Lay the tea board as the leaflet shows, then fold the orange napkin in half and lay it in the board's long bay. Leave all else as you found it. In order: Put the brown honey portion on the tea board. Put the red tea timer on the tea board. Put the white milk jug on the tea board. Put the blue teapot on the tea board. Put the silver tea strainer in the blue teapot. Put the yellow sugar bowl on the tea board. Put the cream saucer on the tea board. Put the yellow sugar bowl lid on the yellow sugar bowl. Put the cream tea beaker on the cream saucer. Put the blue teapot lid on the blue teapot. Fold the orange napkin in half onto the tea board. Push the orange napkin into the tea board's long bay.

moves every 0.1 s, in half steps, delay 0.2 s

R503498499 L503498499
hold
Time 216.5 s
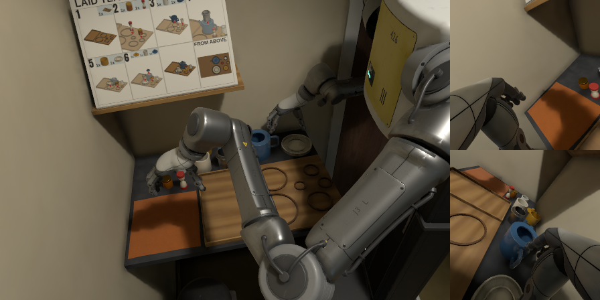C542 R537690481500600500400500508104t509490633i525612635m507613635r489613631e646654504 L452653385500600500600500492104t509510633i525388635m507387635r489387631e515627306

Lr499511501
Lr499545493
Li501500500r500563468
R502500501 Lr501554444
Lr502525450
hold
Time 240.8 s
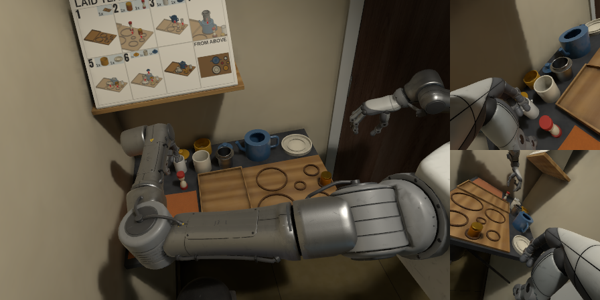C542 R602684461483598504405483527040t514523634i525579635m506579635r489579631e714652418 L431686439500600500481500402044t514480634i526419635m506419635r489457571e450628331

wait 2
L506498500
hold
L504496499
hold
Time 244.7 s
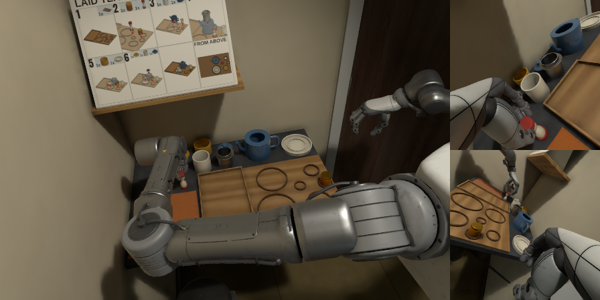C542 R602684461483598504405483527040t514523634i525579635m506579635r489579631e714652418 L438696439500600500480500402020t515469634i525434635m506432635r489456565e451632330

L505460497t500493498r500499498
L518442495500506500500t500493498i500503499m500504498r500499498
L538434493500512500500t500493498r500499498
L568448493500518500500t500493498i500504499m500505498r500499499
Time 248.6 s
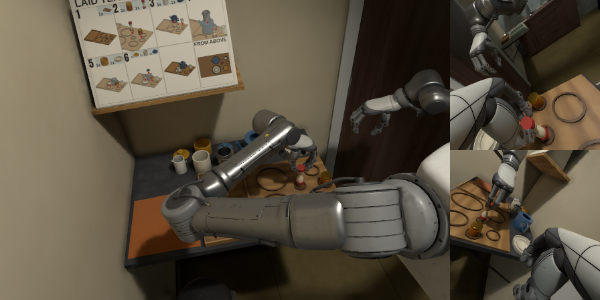C542 R602684461483598504405483527040t514523634i525579635m506579635r489579631e714652418 L542690429500600500405500468020t515469634i526435635m507432635r489454560e462646356

L501518496t499493499
L501514498t499493499
L501508498t499493499
Lt499493498
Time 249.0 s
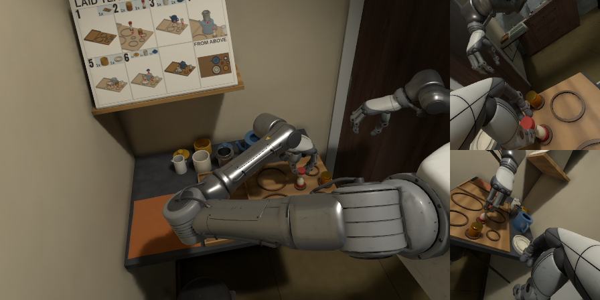C542 R602684461483598504405483527040t514523634i525579635m506579635r489579631e714652418 L542693429500600500405500468020t515469634i526435635m507432635r489454560e463648355

Lt499492498m499505498
Lt499491498m499506498
Lt499490497i499504499
Lt500495499i500502500m500503499
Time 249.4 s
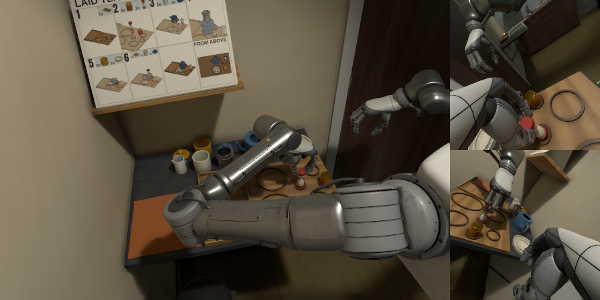C542 R602684461483598504405482527040t514523634i525579635m506579635r489579631e714652418 L542694428500600500405500468020t515469634i526435635m506432635r489454560e463648355

Lt500501500i501500500m501500500
Li500499500m501499500
Lt500501500
Lt500501500i499498500m500499500
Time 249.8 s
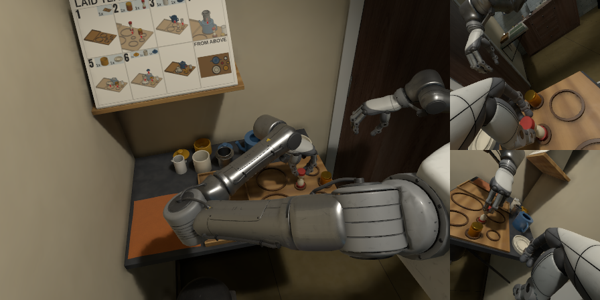C542 R602684461483598504405482527040t514523634i525579635m506579635r489579631e714652418 L542694429500600500405500468021t515470634i526434635m507432635r489454560e463648355

Lt500501500i500498500m500498500
Lt499505500i500494500m500494500r500500501
Lt499506500i500491500m500493500r500502505
Lt499504500i500492500r500501506
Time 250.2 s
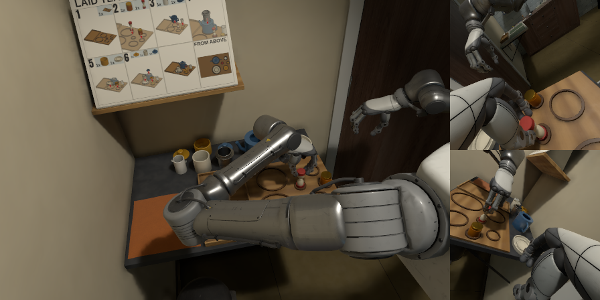C542 R602684461483598504405483527040t514523634i525579635m506579635r489579631e714652418 L542694429500600500405500468027t515472634i526431635m507428635r489454561e463648355

Lt500501500r500501506
Lr500501505
Lr500502505
L498490499
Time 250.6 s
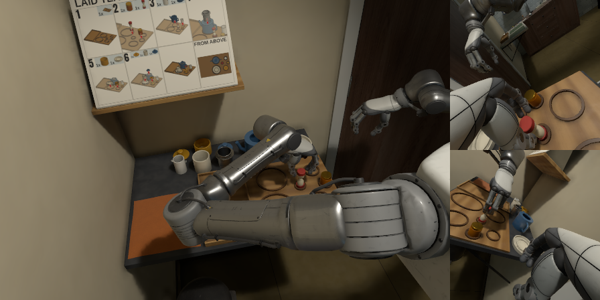C542 R602684461483598504405483527040t514523634i525579635m506579635r489579631e714652418 L542694429500600500405500468037t514476634i526423635m507423635r489455568e463648355

L496472499
L485458501501494498500t499503500i500496500m500496500
L466450508501488498500t499507500i500493500m500493500
L441458514501480498500t498510500i500490500m500490500
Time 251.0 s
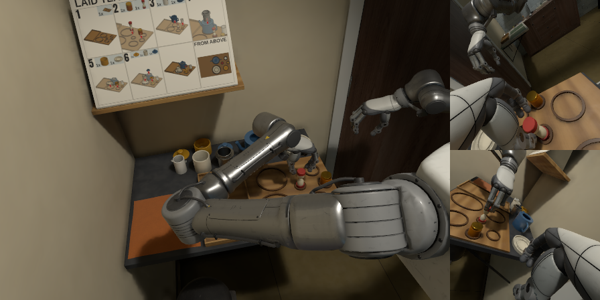C542 R602684461483598504405482527040t514523634i525579635m506579635r489579631e714652418 L540689429500600500406500466038t514476634i526422635m507422635r489457571e461645355

L415480521501470498500t499509500i500491500m500491500
L400496524501464496500
L393502524501464496500
L393504526503464499500
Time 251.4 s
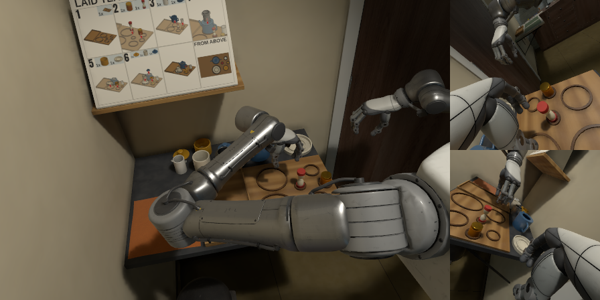C542 R602684461483598504405482527040t514523634i525579635m506579635r489579631e714652418 L521684434503600501417503445060t512487634i526411635m507411635r489457571e456640346

L395504527503462499500
L396504527503462499500e490484474
L395504527504462499500
L395506527504462499500
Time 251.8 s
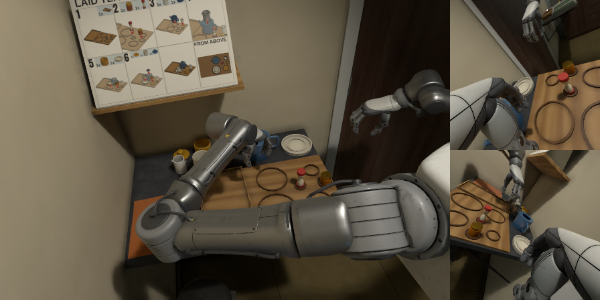C542 R602684461483598504405482527040t514523634i525579635m506579635r489579631e714652418 L500685440504600503433505426061t512487634i526411635m507411635r489457571e453636338

L395506525503464499500
L395504527504464501500
L396504527504462501500
L396504527504462501500
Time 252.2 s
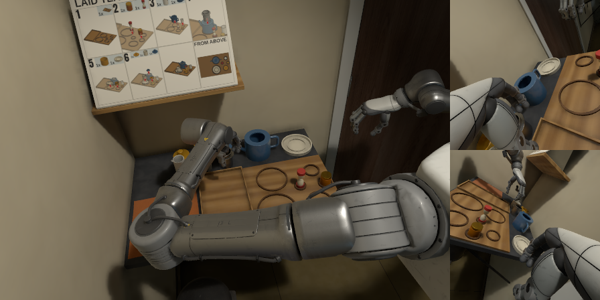C542 R602684461483598504405483527040t514523634i525579635m506579635r489579631e714652418 L477686446504600506456507411061t512487634i526411635m507411635r489457571e452635334

L396504527504462501500
L397504525504462501500
L399504526504462501500
L400504529506464502500
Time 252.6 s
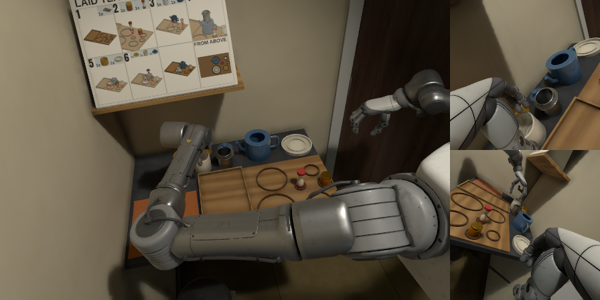C542 R602684461483598504405483527040t514523634i525579635m506579635r489579631e714652418 L453688452503600509483510402061t512487634i526411635m507411635r489457571e453636335

L401504527505464504500
L417504523503468503500
L440502516501476503500
L465500510501486503500
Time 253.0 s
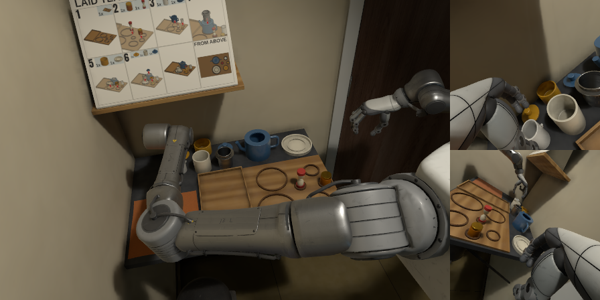C542 R602684461483598504405483527040t514523634i525579635m506579635r489579631e714652418 L432689458500599512509512401061t512487634i526411635m507411635r489457571e454638341

L488498505
hold
hold
hold
